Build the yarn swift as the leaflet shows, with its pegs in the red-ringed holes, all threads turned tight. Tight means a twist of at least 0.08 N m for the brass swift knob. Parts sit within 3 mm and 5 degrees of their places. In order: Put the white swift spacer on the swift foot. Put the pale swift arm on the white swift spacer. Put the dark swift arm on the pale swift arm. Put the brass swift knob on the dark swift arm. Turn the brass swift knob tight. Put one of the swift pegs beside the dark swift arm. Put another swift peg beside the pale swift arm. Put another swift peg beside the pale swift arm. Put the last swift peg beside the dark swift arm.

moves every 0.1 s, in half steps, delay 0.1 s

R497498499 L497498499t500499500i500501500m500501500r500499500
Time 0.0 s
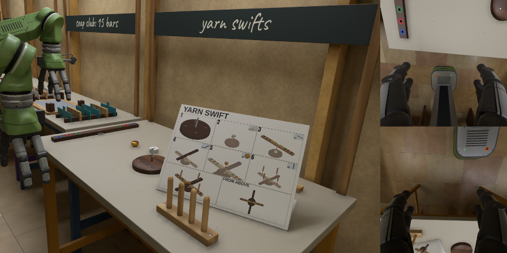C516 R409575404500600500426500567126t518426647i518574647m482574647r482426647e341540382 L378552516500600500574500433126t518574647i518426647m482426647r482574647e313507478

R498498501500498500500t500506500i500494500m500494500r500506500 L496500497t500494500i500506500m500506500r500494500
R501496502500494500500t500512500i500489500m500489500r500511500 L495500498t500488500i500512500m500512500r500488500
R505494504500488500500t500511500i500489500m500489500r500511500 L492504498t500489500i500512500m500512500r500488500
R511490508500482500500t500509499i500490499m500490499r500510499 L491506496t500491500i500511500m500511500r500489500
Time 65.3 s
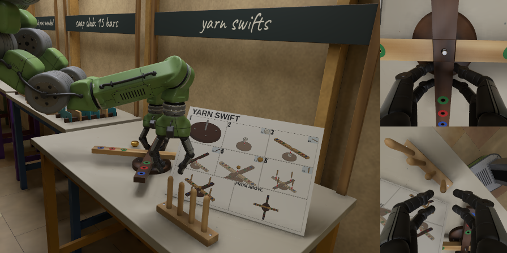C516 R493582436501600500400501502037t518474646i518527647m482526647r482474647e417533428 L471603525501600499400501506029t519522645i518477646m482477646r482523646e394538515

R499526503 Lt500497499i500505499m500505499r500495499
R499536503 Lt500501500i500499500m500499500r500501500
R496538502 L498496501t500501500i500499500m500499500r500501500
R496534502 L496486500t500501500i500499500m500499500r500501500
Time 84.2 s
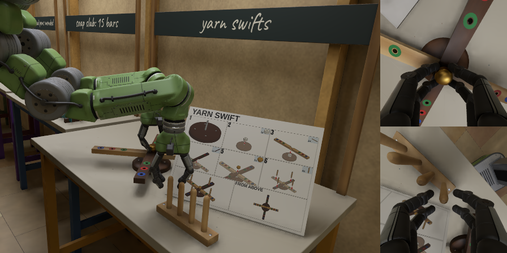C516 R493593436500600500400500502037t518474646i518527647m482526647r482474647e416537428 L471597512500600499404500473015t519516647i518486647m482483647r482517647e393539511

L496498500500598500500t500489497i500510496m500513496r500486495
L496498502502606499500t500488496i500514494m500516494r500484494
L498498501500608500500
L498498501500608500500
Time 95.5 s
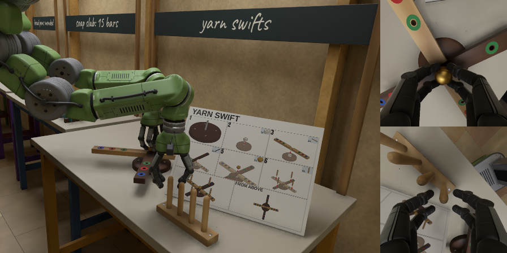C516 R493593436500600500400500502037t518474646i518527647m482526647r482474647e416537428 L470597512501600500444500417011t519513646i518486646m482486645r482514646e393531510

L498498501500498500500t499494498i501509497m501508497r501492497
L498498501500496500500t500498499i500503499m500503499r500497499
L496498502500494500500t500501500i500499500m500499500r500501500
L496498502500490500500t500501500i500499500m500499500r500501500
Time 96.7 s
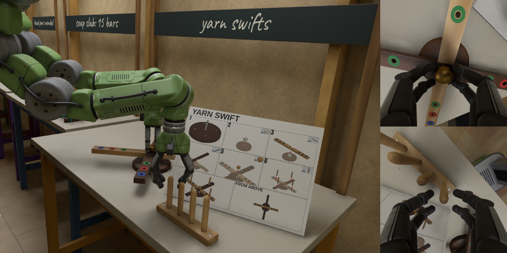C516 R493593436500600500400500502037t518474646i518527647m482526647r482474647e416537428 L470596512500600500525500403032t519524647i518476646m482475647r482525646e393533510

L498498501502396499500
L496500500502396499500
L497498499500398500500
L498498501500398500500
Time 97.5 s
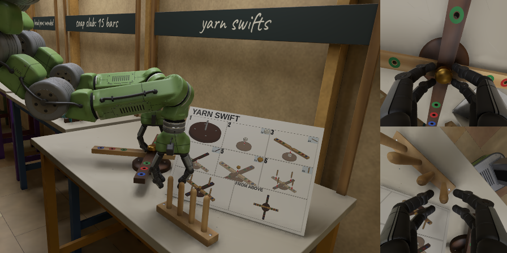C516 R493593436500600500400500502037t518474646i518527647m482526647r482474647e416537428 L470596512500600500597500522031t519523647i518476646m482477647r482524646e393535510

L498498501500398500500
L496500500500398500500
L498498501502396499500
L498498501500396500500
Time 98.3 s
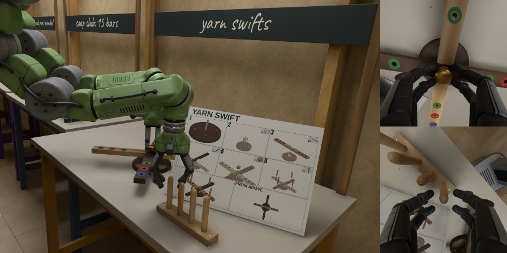C516 R493593436500600500400500502037t518474646i518527647m482526647r482474647e416537428 L470597512499600500481500598031t519523647i518476646m482477647r482524646e393537510

L498498501500462500500
hold
hold
Lt500497500i500502500m500503500r500498500
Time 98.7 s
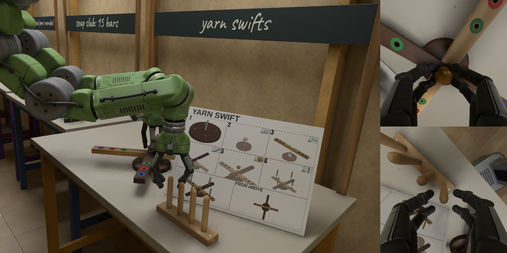C516 R493593436500600500400500502037t518474646i518527647m482526647r482474647e416537428 L470596512499600500451500587031t519523647i518476646m482477647r482524646e394538510

L496498502499504498500t500495500i500505500m500505500r500496500
L498498501499508498500t500495500m500505500r500496500
L497498499500510500500t500495500i500505500m500505500r500496500
L497498499500514500500t500495500i500505500m500505500r500496500
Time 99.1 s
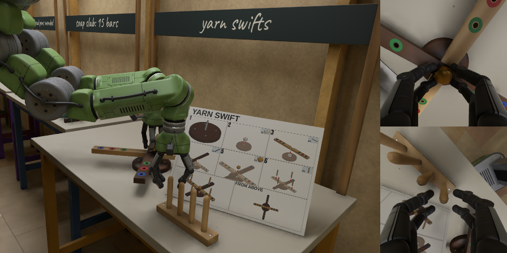C516 R493593436500600500400500502037t518474646i518527647m482526647r482474647e416537428 L470596512500600499454500589023t519519647i518480646m482480647r482521646e393538511

L498498501500520500500t500495500i500505500m500506500r500496500
L498500501500534500500t499500500i500505500m500506500r500496500
L498500501500550500500t500501500i500500499m500500499r500496501
L496500502500574500500t500498499i500502499m500503499r500499500
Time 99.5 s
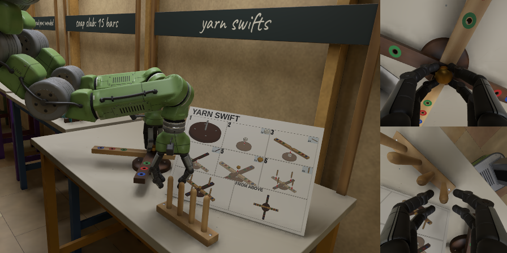C516 R493593436500600500400500502037t518474646i518527647m482526647r482474647e416537428 L470596512499600500469500595016t519515647i518484647m482485647r482517646e394537510

L496500502500594500500t500493498i500507498m500508497r500495498
L498498501500602500500t500490497i500513496m500514495r500490496
L497498499500604500500t500490497i500515495m500516494r500488495
L496498500499604498500r500488495
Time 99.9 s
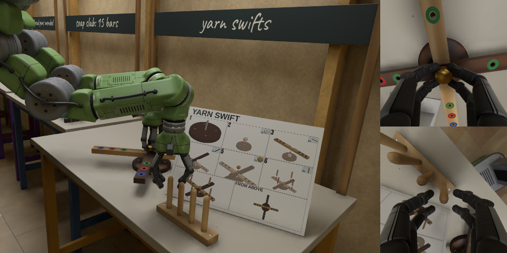C516 R493593436500600500400500502037t518474646i518527647m482526647r482474647e416537428 L470596512499600500541500591012t519513646i518485646m482486647r482515646e394536510

L496498502499604498500
L496498502500604500500t499492496i500512495m500513494
L498498501500604500500m500513495
L498498501500604500500
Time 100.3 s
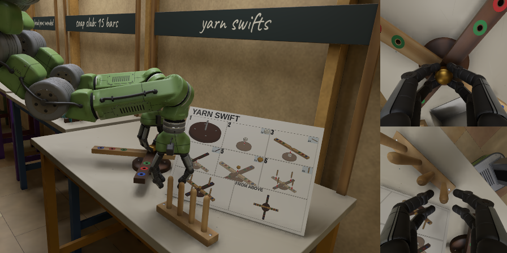C516 R493593436500600500400500502037t518474646i518527647m482526647r482474647e416537428 L470597512499600500590500544011t519513646i518486646m482487646r482514646e393536510

L498496501499604498500
L498498501499604498500t499493498i500510496m500511496r500492497
L498498501500604500500t499495499i500508497m500508497r500494498
L498498501500606500500t499494498i500510496m500510496r500492497
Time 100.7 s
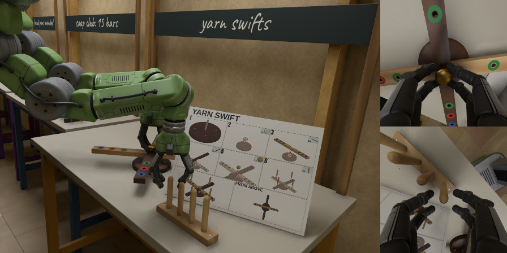C516 R493593436500600500400500502037t518474646i518527647m482526647r482474647e416537428 L470597512500600500592500460011t520512646i518485646m482489646r482515646e393534510

L499496503499604498500t498495498i500512496m500509496r500491497
L500496500499592498500t497496498i500512496m500511495r500488496
L500494500500578500500i500512495
L502492499500562500500
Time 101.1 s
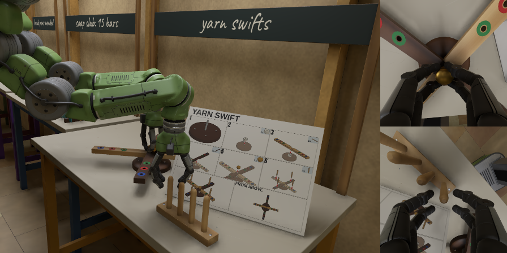C516 R493593436500600500400500502037t518474646i518527647m482526647r482474647e416537428 L470597512500600500551500414006t522507644i518486646m482494645r482513646e392534510

L501492497500550500500t496497499i500514495m500509496r500488495
L502492499499538498500
L502490499499526498500
hold
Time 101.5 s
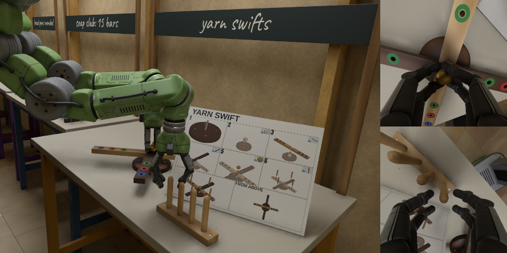C516 R493593436500600500400500502037t518474646i518527647m482526647r482474647e416537428 L470597513500600500515500401000t524501642i518487646m482497644r482512645e392533510

L502492499500506500500
hold
L502492499500504500500
hold
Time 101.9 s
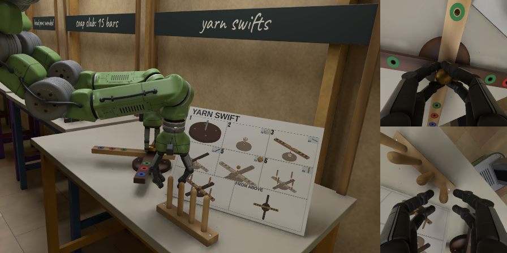C516 R493593436500600500400500502037t518474646i518527647m482526647r482474647e416537428 L470597512500600500512500401000t524501642i518486647m482498645r482512645e392533510

L497498499500500500500
hold
hold
hold
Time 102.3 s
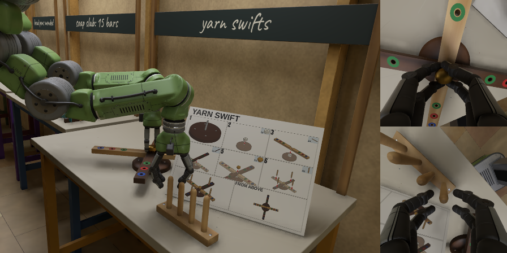C516 R493593436500600500400500502037t518474646i518527647m482526647r482474647e416537428 L470597512501600500513500401000t524501642i518486647m482498645r482512645e392533510

L498498501500500500500
hold
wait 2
Ri500499500m500499500r500501500 Lt495501501r500489496
Rt500504500i500495500m500494500r500505500 L500496500501506502500t495503501i500512495m500502497r500492497
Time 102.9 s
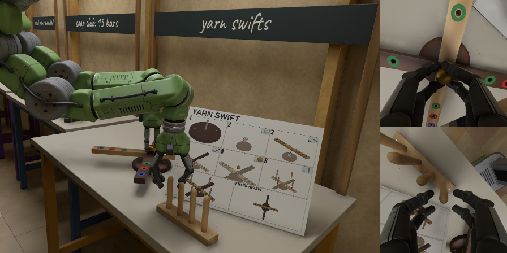C516 R493593436500600500400500502037t518474646i518527647m482526647r482474647e416537428 L470597512501600500514500401000t524502642i518486647m482498645r482512645e392533510

R496498502 L502494499501508502500t495511503i500502498m500491500r500501499
Rt500504500i500495500m500494500r500505500 L502492499t495520504i500491499m500480502r500511501
Rt500504500i500495500m500494500r500505500 L502492499t495524505i500489500m500477502r500513501
R498498501t500504500i500495500m500494500r500505500 Lt495529506i500488500m500473503r500513501
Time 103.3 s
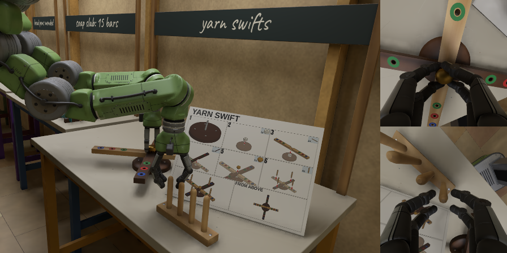C516 R493593437500600500400500502027t518478646i518522647m482520647r482479647e416537428 L470597513501600500512500401005t524503641i518482646m482496643r482517646e392533510

Rt500504500i500495500m500494500r500505500 Lt495529505i500493500m500476502r500507500
Rt500504500i500495500m500494500r500505500 Lt498509501i500497500m500492501
Rt500504500i500495500m500494500r500505500 Lt499498500m500501500r500500501
Rt500504500i500495500m500494500r500505500 Lt500494499i500501500r500499500
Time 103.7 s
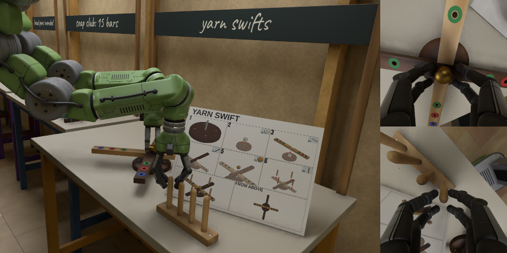C516 R493593436500600500400500502017t518483646i518516647m482513647r482485647e416537428 L470596512501600500510500401043t518532647i518473646m482469647r482527646e392532510

Rt500504501i500495500m500494500r500505500 Lt500495500m500504500r500499500
Rt500499500i500499500m500494500r500505500
Rr500506500
Rt500499499r500506500
